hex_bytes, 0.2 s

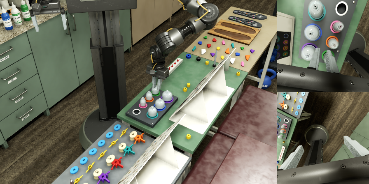R -399 633 1220, 0 100 0, -99 0 -12, 110. L 72 1012 1260, -5 100 -8, -82 0 57, 17. Base. Camera 1125, -2 64 77, 100 2 0

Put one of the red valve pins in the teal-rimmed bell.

8008008008008008000005EB8DA7D27FE7C47FED77800800800
